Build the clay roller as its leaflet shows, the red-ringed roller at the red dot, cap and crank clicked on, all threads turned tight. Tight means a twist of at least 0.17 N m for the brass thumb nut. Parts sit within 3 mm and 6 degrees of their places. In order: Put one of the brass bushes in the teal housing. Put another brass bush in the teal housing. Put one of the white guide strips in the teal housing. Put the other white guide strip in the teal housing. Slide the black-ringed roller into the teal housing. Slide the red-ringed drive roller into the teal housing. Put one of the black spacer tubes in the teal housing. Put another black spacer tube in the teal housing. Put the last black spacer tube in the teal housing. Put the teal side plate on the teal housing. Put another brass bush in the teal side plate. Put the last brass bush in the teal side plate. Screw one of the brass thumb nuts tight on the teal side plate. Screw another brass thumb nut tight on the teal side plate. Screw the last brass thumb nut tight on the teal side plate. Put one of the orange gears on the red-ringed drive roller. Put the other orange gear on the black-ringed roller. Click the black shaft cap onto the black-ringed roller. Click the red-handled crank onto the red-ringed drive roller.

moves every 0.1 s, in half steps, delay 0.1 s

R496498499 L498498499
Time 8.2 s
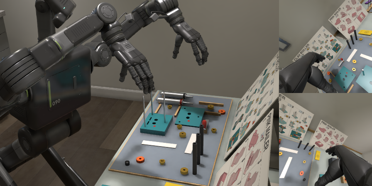C526 R492622523500600500577500437096t515488623i521606624m504606625r487607622l472604602e420590481 L538634595500600500423500563096t515512623i521394624m504394625r487393622l472396602e499612682

R496490501 L496490501e494490504
R495474502e501484504 L496474501e487466506
R494454504499500497500e499470508 L493452502499500497500e478436509
R493442502e497460509 L493440502e474418508
R496440501e496456511 L496440501e475414504
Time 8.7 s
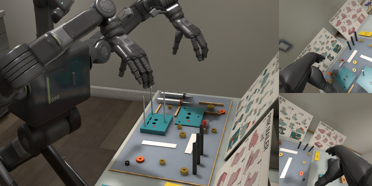C526 R491617524501600500577499437096t515488623i521606624m504606625r487607622l472604602e420587481 L538628596500600499423501563096t515512623i521394624m504394625r487393622l472396602e497606683

R499448497e497460509 L499448497e483422500
R501462496e497464508 L501460496e487432500
R502480494502500501500e499474502 L503478497501500503500e493448502
Re503492499
hold
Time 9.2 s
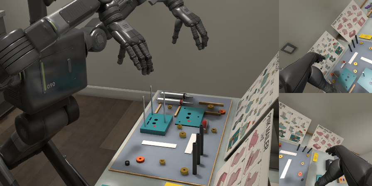C526 R491607523500600500577500437096t515488623i521606624m504606625r487607622l472604602e418578483 L538619596500600500423500564096t515512623i521394624m504394625r487393622l472396602e493587683

R499500497500500500500
hold
hold
L496496499 B499501501
B494505510
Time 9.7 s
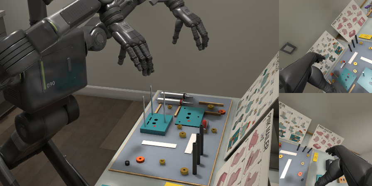C526 R492608523500600500577500437096t515488623i521606624m504606625r487607622l472604602e419579483 L538619596499600500423500564096t515512623i521394624m504394625r487393622l472396602e493587683

B486511526
B476518545
B468524558
B462528568
B461529570
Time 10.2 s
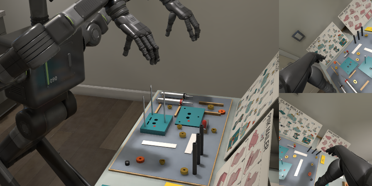C526 R496608548500600500585500448096t515488623i521606624m504606625r487607622l472604602e428578496 L532619626499600500415499553096t515512623i521394624m504394625r487393622l472396602e479587704

L499498497 B462528569
B466525562
B473520549
B482513533
B492506516
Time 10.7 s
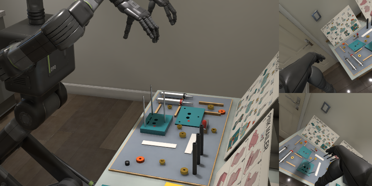C526 R495607590500600500594500467096t515488623i521606624m504606625r487607622l472604602e441579525 L514619674500600499406500533096t515512623i521394624m504394625r487393622l472396602e444586739

hold
hold
hold
hold
hold
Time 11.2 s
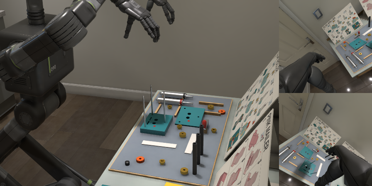C526 R496608591500600500595500468096t515488623i521606624m504606625r487607622l472604602e442579528 L514619676499600500405499532096t515512623i521394624m504394625r487393622l472396602e439586742

hold
hold
hold
hold
hold
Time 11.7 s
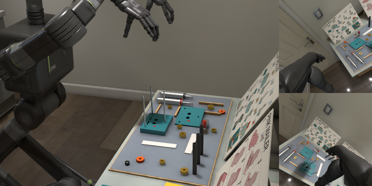C526 R496608592500600500595500468096t515488623i521606624m504606625r487607622l472604602e442579529 L513619677500600500405500532096t515512623i521394624m504394625r487393622l472396602e439586742

hold
hold
Li498500500m500512501r500507501l500501500
Li496500500m500543488r500533498l502518507
Li495500500m501559464r502561474l505549500
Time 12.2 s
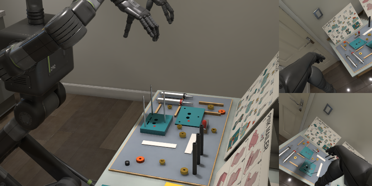C526 R496608592500600500595500469096t515488623i521606624m504606625r487607622l472604602e442579529 L513619677500600500405500532096t515512623i520394624m504401626r487397622l472397603e439586742

Lm502545454r502555453l507563475
Li498500500m502520465r504532452l505544455
Lr502506471l503516461
Lm501502493r500501491l501501481
Lm500501495r500500494l501500493
